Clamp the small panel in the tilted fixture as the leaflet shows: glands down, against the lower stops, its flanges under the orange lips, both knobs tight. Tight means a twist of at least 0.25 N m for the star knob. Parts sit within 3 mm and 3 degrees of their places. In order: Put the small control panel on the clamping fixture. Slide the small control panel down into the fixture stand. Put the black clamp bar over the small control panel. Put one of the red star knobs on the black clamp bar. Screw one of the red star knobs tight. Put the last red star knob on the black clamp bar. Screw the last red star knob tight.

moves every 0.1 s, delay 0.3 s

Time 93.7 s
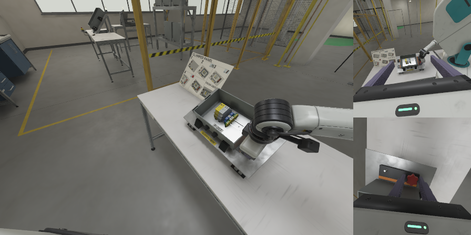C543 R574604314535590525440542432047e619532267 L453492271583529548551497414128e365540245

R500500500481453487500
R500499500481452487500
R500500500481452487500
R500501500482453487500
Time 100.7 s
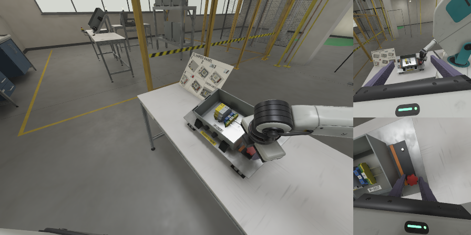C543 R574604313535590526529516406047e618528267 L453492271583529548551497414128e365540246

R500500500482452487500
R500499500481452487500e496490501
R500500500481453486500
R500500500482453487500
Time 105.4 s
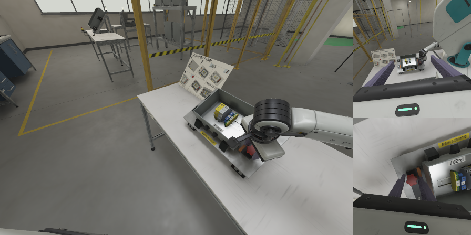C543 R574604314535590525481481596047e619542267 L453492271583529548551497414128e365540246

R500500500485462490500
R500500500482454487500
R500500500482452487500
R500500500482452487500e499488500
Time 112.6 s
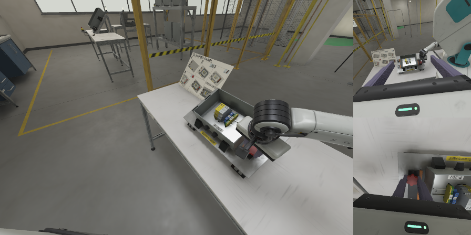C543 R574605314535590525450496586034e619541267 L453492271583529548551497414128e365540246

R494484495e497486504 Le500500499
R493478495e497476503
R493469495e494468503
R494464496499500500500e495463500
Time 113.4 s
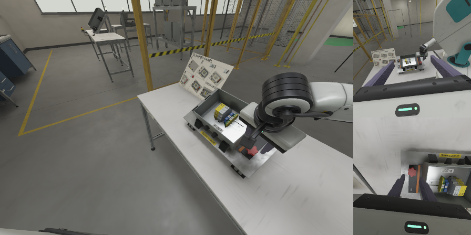C543 R570588311535590525450496586050e617527268 L453492271583529548551497414128e365540245

R500492500e499493498
hold
hold
hold
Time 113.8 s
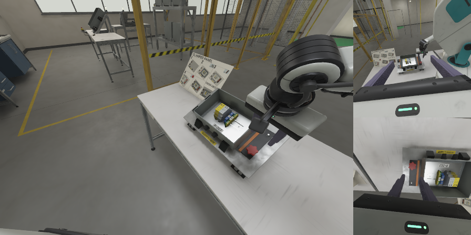C543 R570577311535590525450496586050e616514265 L453492271583529548551497414128e365540245

B502500505
B509500518
B518501536
B526501551
L499501502 B529501557
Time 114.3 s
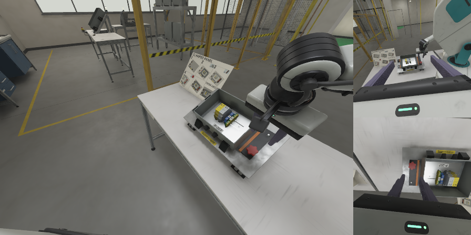C543 R570577311535590525450496586050e616514265 L453492271583529548551497414128e365540245

R499500501 B527501554
B521501543
B513501527
R501499498
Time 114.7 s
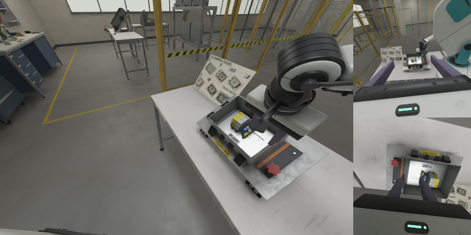C543 R570577311535590524450496586050e616514265 L453492271583529548551497414128e365540245

L501499499
hold
L500500500
R500501501
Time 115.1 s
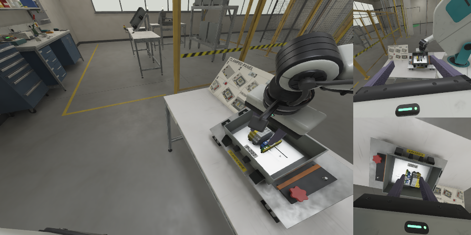C543 R570577311535590524450497586050e616514265 L453492271583529548551497414128e365540245

hold
hold
hold
hold
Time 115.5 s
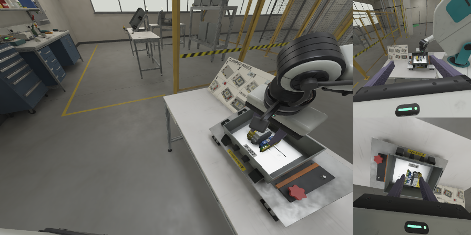C543 R570577311535590524450496586050e616514265 L453492271583529548551497414128e365540245

R501498501500498499500
R502494502500494499500
R506486505499485497500
R512480510498476494500
R520477515497468491500
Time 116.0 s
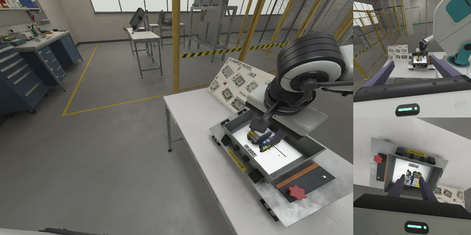C543 R570576311535590525449496586050e616514265 L453492271583529548551497414128e365540245

R527477520495462489500
R532481524493459487500
R536486526492458485503e516506475
R538491526490457484500
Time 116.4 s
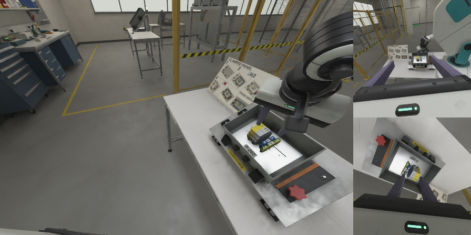C543 R575569315533588534423504564050e621513259 L453492271583529548551497414128e365540245

R539495526489457484505
R539501525487457485500
R538504524486457486500
R537507523485458488500
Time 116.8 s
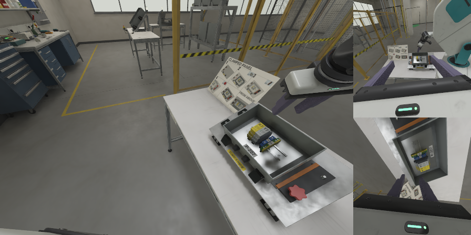C543 R590562326527587542404527505053e627516249 L453492271583529548551497414128e365540245

R535511522485459489500
R532515520484460491500e492499516
R530519518483460493500
R526523515483461496500
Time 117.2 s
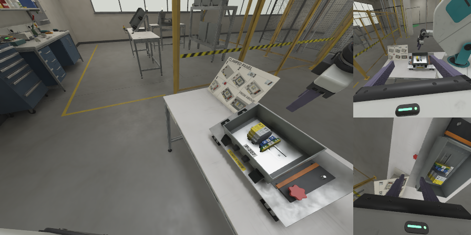C543 R607563337518591538429539441055e629520248 L453492271583529548551497414128e365540245

R522528511483463498500
R515532508484465500500
R510537505486469502500
R505545502489477502500
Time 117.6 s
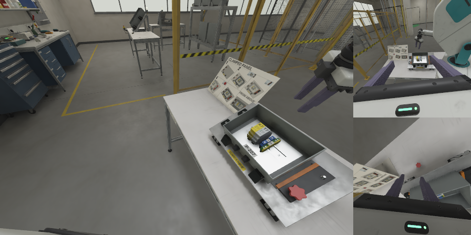C543 R621571345509597522480523405055e624520258 L453492271583529548551497414128e365540245

R502552500493485501500
R500556500497493501500
R500557500499498500500
R500552500
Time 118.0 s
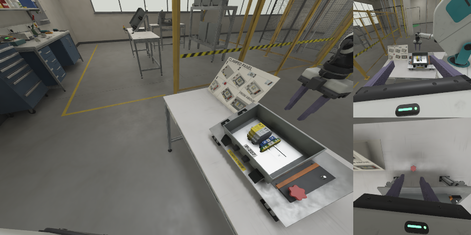C543 R626588348501600503524503403055e613527272 L453492271583529548551497414128e365540245

R500542500
R500526500501500500500
R500513500
R500505500
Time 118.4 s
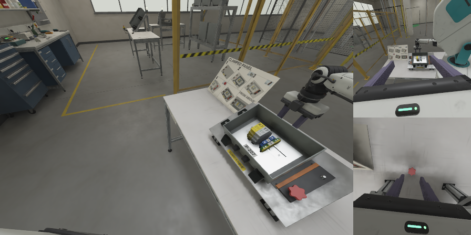C543 R626612348500600499530499405055e611538275 L453492271583529548551497414128e365540245

hold
hold
hold
R501503500
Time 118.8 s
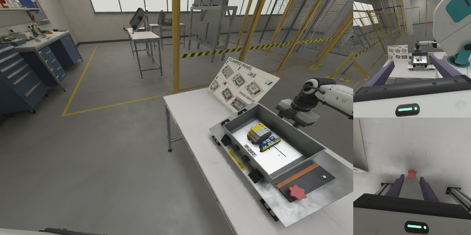C543 R626620348500600500530500405055e611542275 L453492271583529548551497414128e365540245

R502508501
R502513501
R501517501
R501518501
R501517500
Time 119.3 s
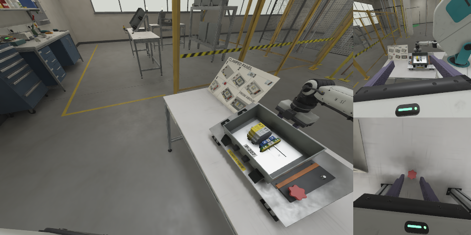C543 R626621348500600500530500405055e611543275 L453492271583529548551497414128e365540245

R500514500
R499512500
R500508501
R501504500
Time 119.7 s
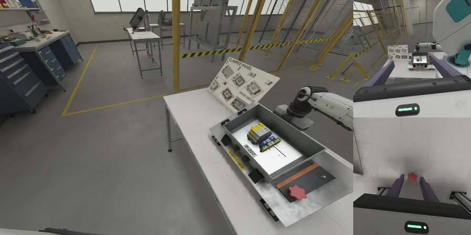C543 R627629348500600500530500405055e608547277 L453492271583529548551497414128e365540245

hold
hold
R500500500
R500500500500500500460
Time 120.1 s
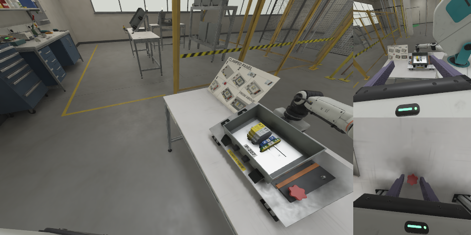C543 R627633348500600500530500405055e607549277 L453492271583529548551497414128e365540245

R500501500500500500460
R500501500500500500460
hold
R500500500500500500460
R500500500500500500490
R500500500500500500490
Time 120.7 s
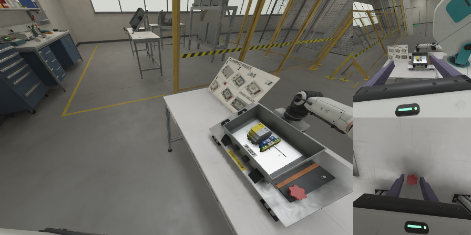C543 R627633348500600500530500405046e607549277 L453492271583529548551497414128e365540245

R500500500500500500490
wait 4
R500495500
R500488500
R500474500
R500458500
R500445500
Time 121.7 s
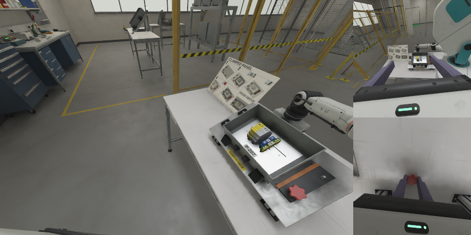C543 R627632348500600500530500405033e607549277 L453492271583529548551497414128e365540245

R500438500500499500500
R499436500500497499500
R499437499502494498500
R498442496505486494500e516469478
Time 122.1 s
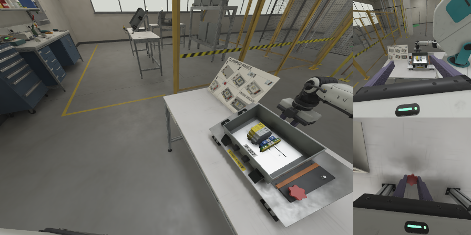C543 R627615348500600500530500405033e611540275 L453492271583529548551497414128e365540245

R497448491507478490500e523471468
R494458484507474487500
R491466480506472486500
R487470473505471485500
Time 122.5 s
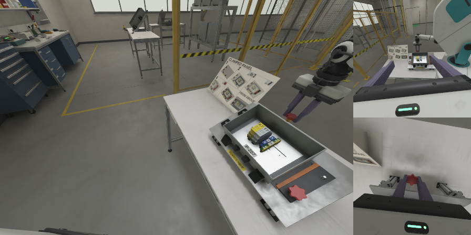C543 R626588348505600505541503409033e616527269 L453492271583529548551497414128e365540245

R483471464503470482500
R479473455500470481500
R475478448496472482500
R474484444493475483500
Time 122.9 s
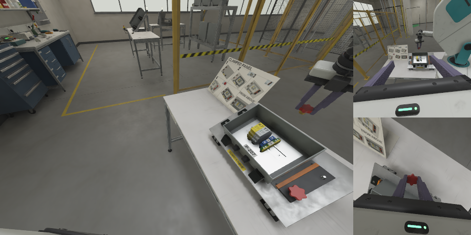C543 R623572339521595522575498434033e627520252 L453492271583529548551497414128e365540245

R474491441490479486500e506498477
R475498440488483490500e504498482
R477508440486486493500e503501486
R483520446484489496500
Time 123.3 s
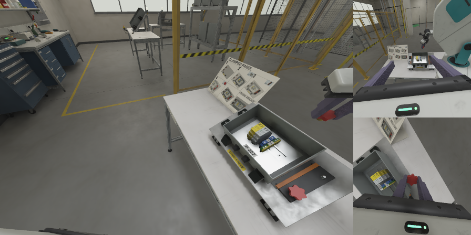C543 R613562317536588533592473471033e633520237 L453492271583529548551497414128e365540245

R493534458485493498500
R503543473487496500500
R511545488492498501500
R512538498496499501500
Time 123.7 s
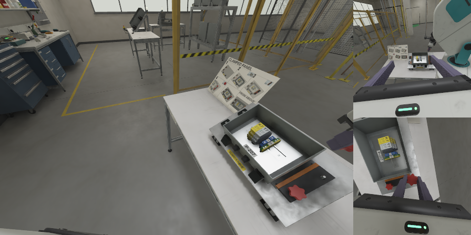C543 R604564291540588526591459498033e635521229 L453492271583529548551497414128e365540245

R509524501
R504511502
R501504501
hold
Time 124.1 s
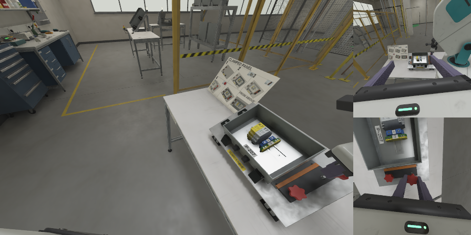C543 R608583284539591516591459507033e637529225 L453492271583529548551497414128e365540245

hold
hold
hold
R501501501
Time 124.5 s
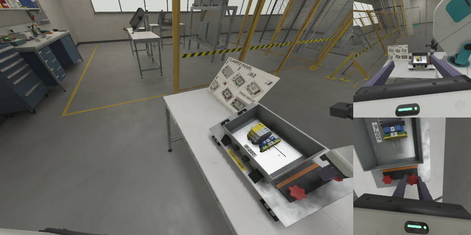C543 R609586285539591516591459507033e637531224 L453492271583529548551497414128e365540245

R502503501
R503507501
R504509502
R505508502
R504507502
R503506501
